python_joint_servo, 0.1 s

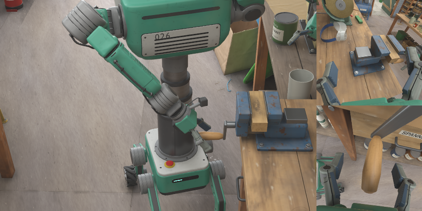R joints 124 14 37 110 7 -4 106, 488 -10 861, 18 63 -76, 96 -27 0, 90. L joints 159 -15 -42 130 -79 84 -107, 477 318 1127, 72 -59 -35, -45 -80 40, 116. Torso joints 232. Camera 1750 -423 2006, -78 16 -60, 22 97 -3
right.servo_j([2.173, 0.238, 0.637, 1.926, 0.120, -0.078, 1.846])
right.gripper.move(0.090)
left.servo_j([2.774, -0.254, -0.728, 2.261, -1.370, 1.464, -1.863])
left.gripper.move(0.116)
torso.move(0.232)

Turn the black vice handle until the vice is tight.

right.servo_j([2.266, 0.307, 0.603, 1.993, 0.123, -0.126, 1.839])
left.servo_j([2.774, -0.255, -0.728, 2.261, -1.370, 1.463, -1.862])
